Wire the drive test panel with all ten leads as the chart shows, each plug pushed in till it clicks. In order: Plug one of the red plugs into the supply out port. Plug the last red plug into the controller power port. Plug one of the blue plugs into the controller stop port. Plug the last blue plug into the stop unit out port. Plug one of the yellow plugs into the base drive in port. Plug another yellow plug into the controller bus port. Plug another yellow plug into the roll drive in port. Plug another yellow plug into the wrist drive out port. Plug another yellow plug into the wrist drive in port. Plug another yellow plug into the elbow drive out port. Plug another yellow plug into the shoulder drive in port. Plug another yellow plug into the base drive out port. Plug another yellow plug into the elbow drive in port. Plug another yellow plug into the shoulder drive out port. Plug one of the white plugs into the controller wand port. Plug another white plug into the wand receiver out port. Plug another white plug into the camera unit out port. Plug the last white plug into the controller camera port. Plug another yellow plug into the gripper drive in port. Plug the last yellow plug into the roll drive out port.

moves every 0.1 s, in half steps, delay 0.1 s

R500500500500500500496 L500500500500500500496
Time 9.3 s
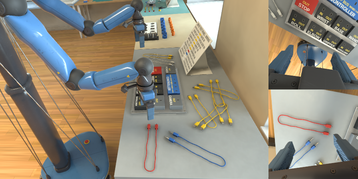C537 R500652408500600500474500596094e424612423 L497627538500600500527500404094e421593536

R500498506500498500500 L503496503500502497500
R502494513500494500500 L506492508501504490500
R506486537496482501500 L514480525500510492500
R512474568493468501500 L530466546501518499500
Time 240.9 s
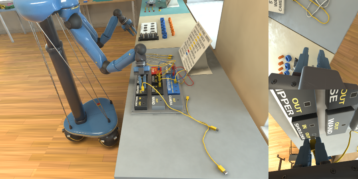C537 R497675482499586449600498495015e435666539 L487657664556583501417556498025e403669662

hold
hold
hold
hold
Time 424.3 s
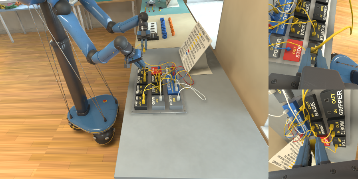C537 R500648503546583531412540525015e420639530 L504651565496581442400500507015e442629639

R496540513503494511500 L497536480
R496550518504490518500 L495544473
R496548518507488521500 L495542470
R497540511507490518500 L497534480
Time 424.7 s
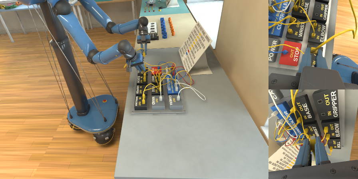C537 R499659507534587537406528520015e422639531 L503660560496581442400499507015e441629637

R500536506506492514500 L499530493
R501546504507488518500 L499544499
R501564501510486527500 L499562499
R501572501513484530500 L500570500
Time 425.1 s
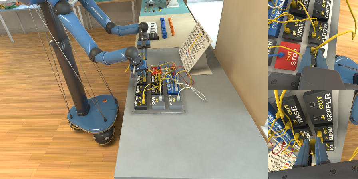C537 R499668507519588544402514514015e425636530 L503668558496581442400500507015e440629637

R500558500510488521500 L501556499
R500538500503494511500 L501538499
R499520501 L499518501
L497504503
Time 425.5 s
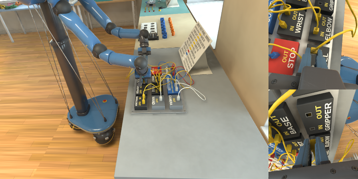C537 R500680507503587550400500507015e433627526 L503680558496581442400500507015e439630637

R496498501500500500500 L499498501
hold
hold
hold
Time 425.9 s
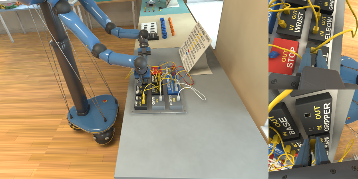C537 R499680508503587550400500507015e433627526 L503680558496581442400500507015e439630637

R500500500
hold
hold
hold
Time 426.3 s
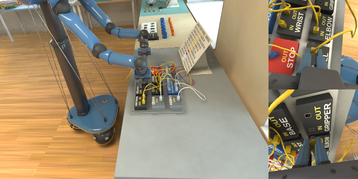C537 R499680508503587550400500507015e433627526 L503680558496581442400500507015e439630637

hold
hold
hold
hold
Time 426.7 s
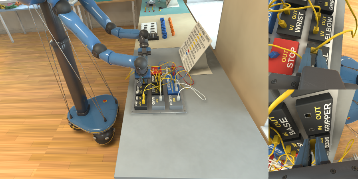C537 R499680508503587550400500507015e433627526 L503680558496581442400500507015e439630637

hold
R501512501 L499514501
R501526501 L499526501
R501528501 L499528501
R500522500 L499524501
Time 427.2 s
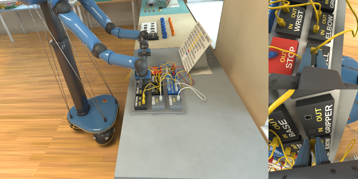C537 R499683508503586550400500507015e433627526 L503683558496581441400500507015e439630637

R500520500 L499522501
R500518500 L499518501
R500510500 L499512501
R500508500 L500512500500500500500
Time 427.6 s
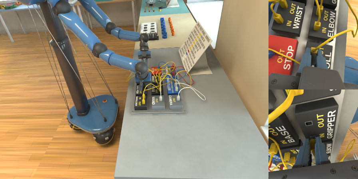C537 R499687508503586550400500507015e434626525 L503687558496581441400500507015e440630637

R500508500
R500508500500498500500
hold
hold
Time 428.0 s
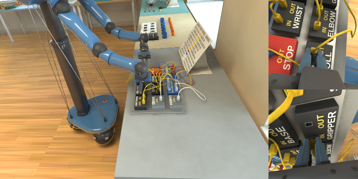C537 R499688508504586550400501507015e434626525 L503687558496581441400500507015e440629637

R500510500500500503500
R500518500
R500522500500500503500
R500526500
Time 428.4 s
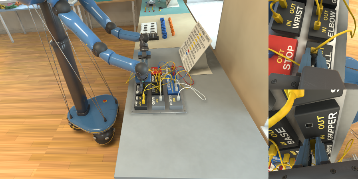C537 R499688508503586551400500506015e435624525 L503687558496581441400500507015e440629637

R500522500499500504500
hold
hold
hold
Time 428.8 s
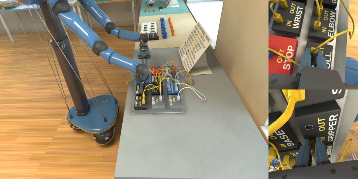C537 R499690508502586551400499506015e436622524 L503687558497580441400501507015e440629637

L500516500
L500522500503500503500
L500524500
L500528500506500503500
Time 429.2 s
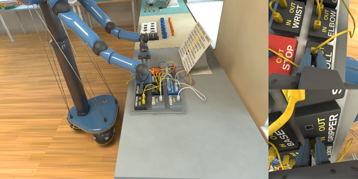C537 R499690508502586551400499506015e436622524 L503688558496580441400500507015e440629637

L500528500
hold
hold
hold
R500508500 L499508501
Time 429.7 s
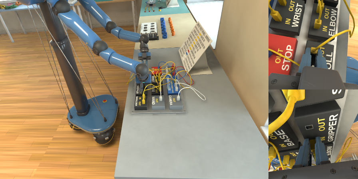C537 R499690508502586551400499506015e436622524 L503689558496581441400500507015e441628636

R499500501499502501510 L500500503503500503510
R499498501 L500498503
R499498501499500501500
L499498501501500499500
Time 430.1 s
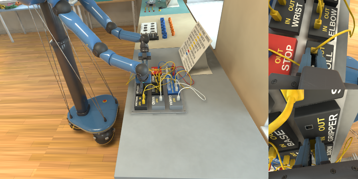C537 R499689508502586551400499507015e434625525 L503689558495581442400498507015e440629637

R500496500 L499496501
R501488493 L500486508
R501472484499500499500 L503470517
R498438476496504493500 L502438530
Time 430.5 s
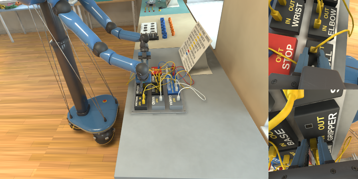C537 R499688507502586551400498507025e435624524 L503688559495582442400499507025e440629637

R497410469493508487500 L502410538
R495408476488514480500 L500408528501498501500
R498420487486520475500 L497418511503496503500
R497430494486526475500 L497428500504492504500
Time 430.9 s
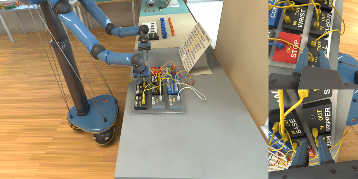C537 R499669501516589543402511515025e427632526 L504669566496582443400499506025e439632641

R496448496490534485500 L497450492510478507500
R494470494497544497540 L494474483518462510540
R493484493501554507540 L490486476523450511540
R493492493504560513540 L488490472523442508540
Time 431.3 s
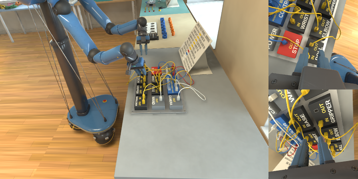C537 R498660500533589531409521537025e422637530 L503660564501586450401494488025e439631638

R493494493506564511540 L490492473518436504540
R490494493507564510540 L490492473514434500540
R490494493510564507539 L488492475508434497540
R490494493510564504500 L488490475506434494534
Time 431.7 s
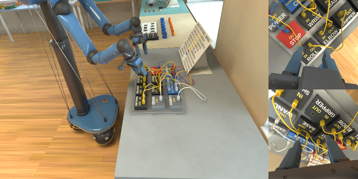C537 R497658499537591517436512576065e419641533 L500658558518593467418495443056e434629629

R490494493509564503500 L490492476503440491500
R493494493510564501500 L493492479498448490500
R493494493508558500500 L494496486497464492500
R493496496507548499500 L497498494497482494500
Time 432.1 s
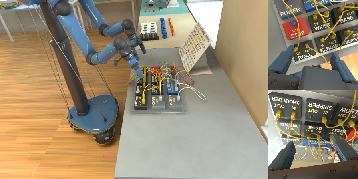C537 R495657497541591504480504598089e416644537 L498656553535592481452500413090e429628622

R496496499506532497500 L499500499499494499500
R499498499503516497500
L500498500
hold
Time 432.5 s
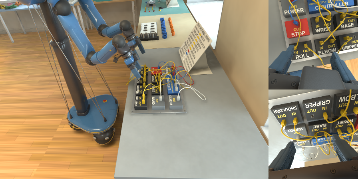C537 R494656496543590497506500600089e415645539 L498656552539591483459500409090e428628621

R499498499500500500500
hold
hold
R500500503
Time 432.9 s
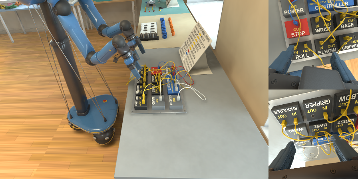C537 R494656496543590497507500600089e415645539 L498656552538591483459500409090e428628621

hold
R500500500
hold
hold
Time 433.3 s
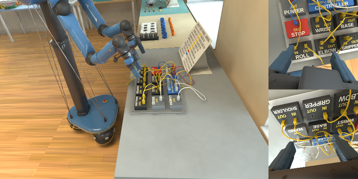C537 R494656496543590497507500600089e415645539 L498656552538591483459500409090e428628621

hold
hold
hold
hold
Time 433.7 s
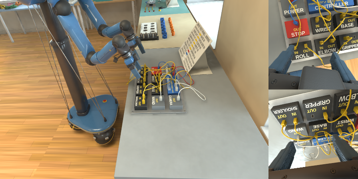C537 R494656496543590497507500600089e415645539 L498656552538591483459500409090e428628621

hold
hold
hold
hold
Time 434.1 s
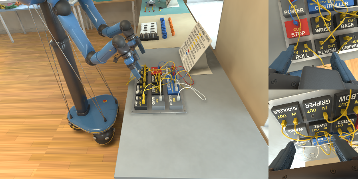C537 R494656496543590497507500600089e415645539 L498656552538591483459500409090e428628621

done
